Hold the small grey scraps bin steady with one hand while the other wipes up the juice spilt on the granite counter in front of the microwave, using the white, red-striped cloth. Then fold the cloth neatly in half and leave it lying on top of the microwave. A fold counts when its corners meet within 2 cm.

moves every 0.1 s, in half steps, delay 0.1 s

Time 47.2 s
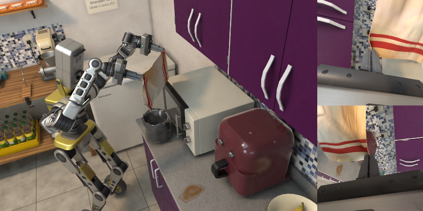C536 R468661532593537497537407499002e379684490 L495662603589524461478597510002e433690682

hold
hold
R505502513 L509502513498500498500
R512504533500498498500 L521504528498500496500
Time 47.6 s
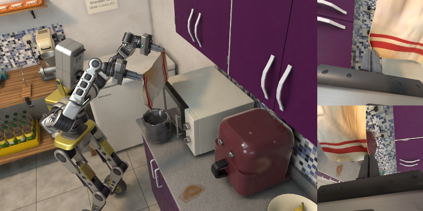C536 R468661532593537497537407499002e379684490 L495662603589524461478597510002e433690682

R520508556499498494500 L535508549497500494500
R528512571499500492500 L545510562497498492500
R533516585499500492500 L554514573497498490500
R536516595501500492500 L561514580495498490500
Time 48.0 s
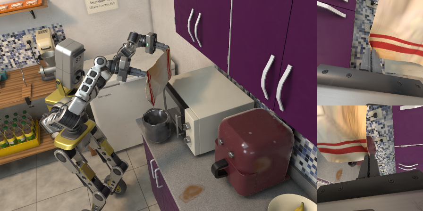C536 R473663544594534497534406499002e383683496 L503664613590519461482598508002e432696687

R537516599501498490500 L563514586495498490500
R537516599499498490500 L563514586497498488500e479534530
R537518599499498490500 L563514586497498488500
R538516596499498490500 L563514584495498490500
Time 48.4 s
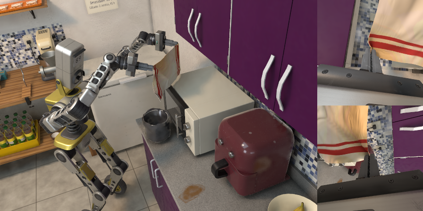C536 R481667565596528498528404500002e392682509 L516667632592511462490599505002e428705694

R543516584499500490500 L566516571495498490500
R549516563501500490500 L568516553495498490500
R558518530501498488500 L573518524497498492500
R568520499501498486500 L578518496497498494500
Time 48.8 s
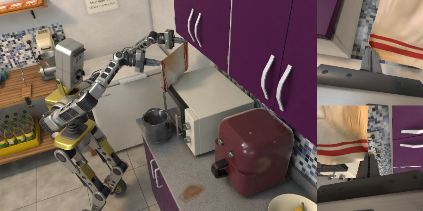C536 R491670582598521498521402500002e398683525 L531670646593504462496600501002e427709696

R579520467501500486500 L583520467
R583520451499500486500 L583520451500500496500e548474443
R577520448499498486500 L577520450500498496500
R569520450501498486500 L568518455500498496500
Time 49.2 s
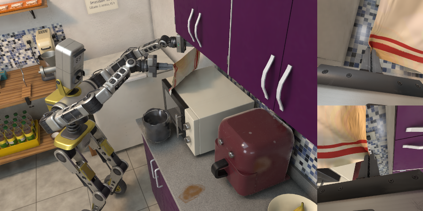C536 R507675575599511498511401500002e402690529 L548675638593501463499600501002e436705687

R562520455501498488500 L562520459498498498500
R558522462499498488500 L558520464498496498500
R554522462499498490500 L556522464500496500500
R551524464501498490500 L553524466
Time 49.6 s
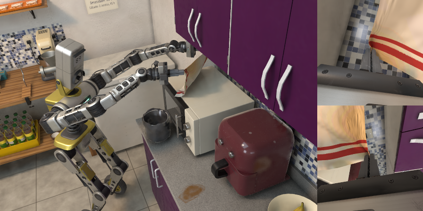C536 R521679567600502500502400500002e405697531 L562679630593500465500600500002e445703674

R543532469 L543534473502498504500
R534544478500500500500 L534542480503496508500
R523550486499500506500 L525550485503498510500
R517554488499502508500 L517554488503500512500
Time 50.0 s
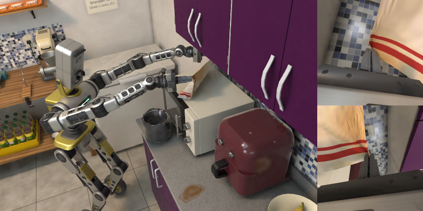C536 R529687561600499501499400500002e407703537 L570687624594504466496600501002e451705661

R509550493501504510500 L510552495505500513500
R502544500501504510500 L502546498508502515500
R494536503501504508500 L494536503508502517500
R492534503501504508500 L490532505506502519500
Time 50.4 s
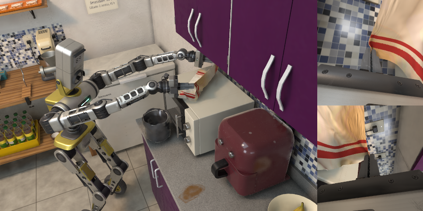C536 R531697560600506499506400500002e408707539 L572698623593515466486599506002e453707657

R490530505501504510500 L489530507506502521500
R489528507499504510500 L489530509508504519500
R485526510499504508500 L487526507508504519500
R485522510501504508500 L485522510508504517500
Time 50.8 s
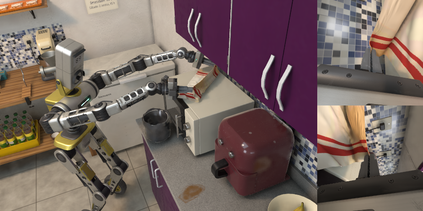C536 R529704561599512496512401500002e409708536 L570704625589530465472595511002e452706657

R483516510501504510500 L481516512508506517500
R479512512501504510500 L477514514508508515500
R477510514501504510500 L477512514508508515500
R477508514501504510500 L477510512508506515500
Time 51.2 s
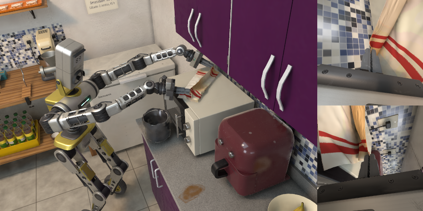C536 R524707564598519493519402499002e408708533 L565708627583543463461591518002e452705658

R479508512501504510500 L477510512508506515500
R477510512501504508500 L477510514508508515500
R477510514501504508500 L478512516508508515500
R479510514501504510500 L477510512508508515500
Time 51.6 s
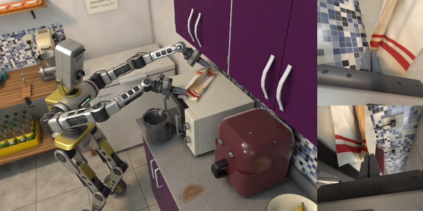C536 R520709567596525490525403497002e408707531 L561710630575553461453585525002e451703659

R481508512501502508500 L481508512505506513500
R485506512501502506500 L485506508505504510500
R492504505 L490504503503502506500
R498502502500500502500
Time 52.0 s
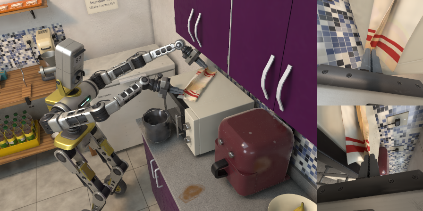C536 R516711569595531488530405496002e408706531 L557711632569561461447579530002e451702658

hold
hold
hold
hold
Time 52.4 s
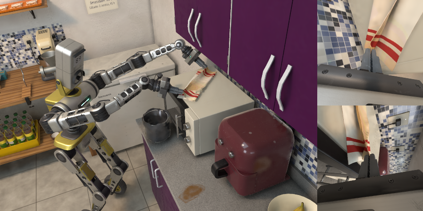C536 R516711569594531489531405496002e408705531 L557711632568561461447579530002e451702658

R496504504500502504500 L495506507502504502500
R493508509501502508500 L487510513505506506500
R489508511501502512500 L482512520505508506500
R489510511501502514500 L480510520505510506500
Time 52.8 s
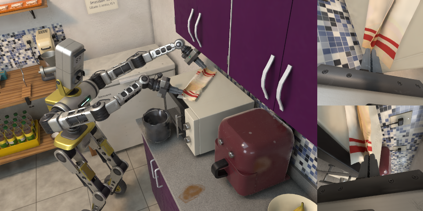C536 R515712570593535488534406495002e408705533 L555713634566564460446577533002e451702659

R489510509501502514500 L480512520505510508500
R489510511503502512500 L480512518503510508500
R489510509503504512500 L482512516503508508500
R491508509501502510500 L486510516505506506500
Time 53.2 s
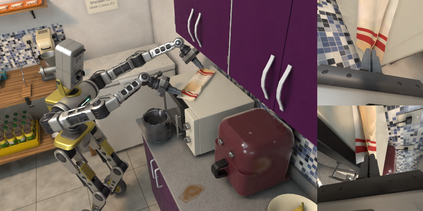C536 R513714572589544487543410493002e408704536 L551715638560568457445574539002e450702662

R494506505 L491506509
R498502500500500502500 L496502502
hold
hold
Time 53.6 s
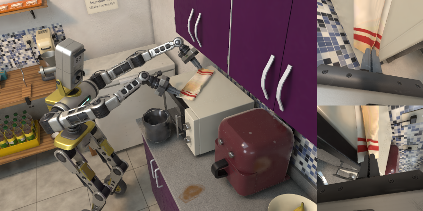C536 R512715573587547487546412493002e408704537 L549716640558569457445572542002e449703664

hold
hold
hold
hold
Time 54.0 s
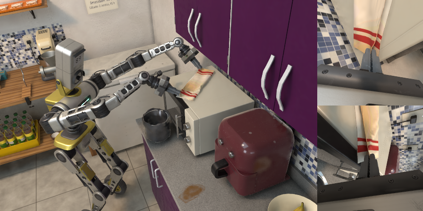C536 R512715573587547487546412493002e408704537 L549716640558569457444572541002e449703664

hold
R500500500
hold
hold
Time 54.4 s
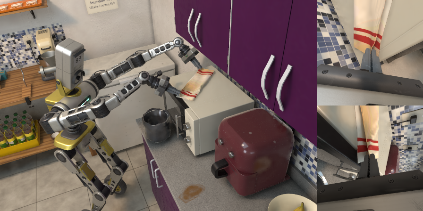C536 R512715573587547487546412493002e408704537 L549716640558569457445572541002e449703664

hold
R500500500500500500514 L500500500500500500514
hold
hold
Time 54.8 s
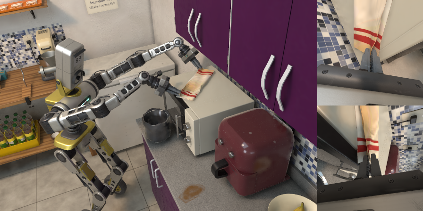C536 R512715573587547487546412493016e408704537 L549716640558569457445572541016e449703664

hold
R496500500 L496498504
R484496502 L485496512
R472494505 L476492519
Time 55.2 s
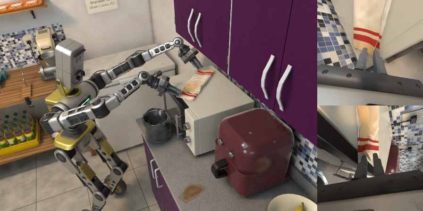C536 R511715573587547487546412493016e408704537 L549716640558569457444572542016e449703664

R466492506 L472490521
R466492502 L470484521
R467486493500498504500 L466474524500498500500
R462474486501494506500 L455460527500496500500
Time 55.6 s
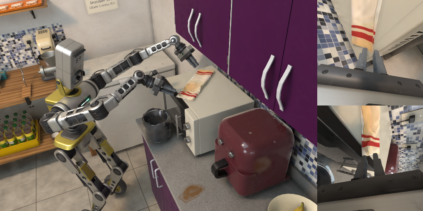C536 R504713574587547487546412493016e407702531 L543713645558569457444572541016e445704673

R451460473501488510500 L439450531500494500500e460490555
R443456458501486512500 L425448532500494500500
R442456448501486510500 L415458529500494502500
R448464449501486508500 L418472525500494502500
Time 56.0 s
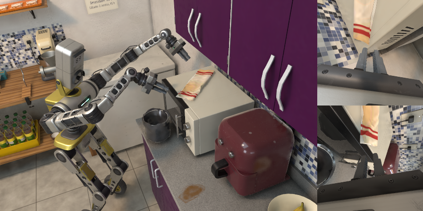C536 R493705567585553494553415496016e403698519 L529703651560569460443572539016e437703685

R459474458501490506500 L435482517500494500500
R475486471500494504500 L457488511
R491494487 L481496506
R500500496
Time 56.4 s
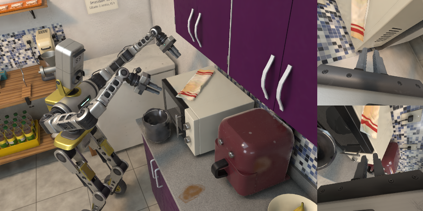C536 R486700559583556500556417500016e398696507 L516699655562569462442572537016e429706694

hold
R500500500
hold
hold
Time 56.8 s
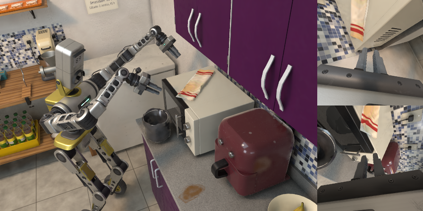C536 R486700559583556500556417500016e398696506 L516699655561569462442572537016e429706694

hold
hold
hold
hold
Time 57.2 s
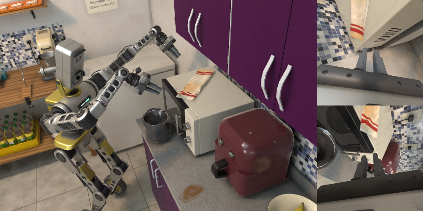C536 R486700559583556500556417500016e398696507 L516699655561569462441572537016e429706694

hold
hold
hold
hold
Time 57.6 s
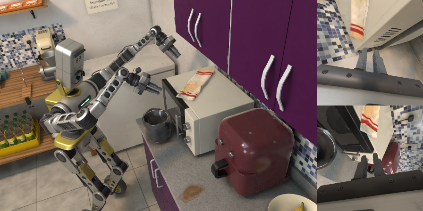C536 R486700559583556500556417500016e398696507 L516699655561569462441572537016e429706694

hold
hold
hold
hold
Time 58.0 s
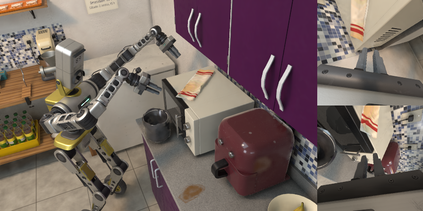C536 R486700559583556500556417500016e398696507 L516699655561569462441572537016e429706694

done
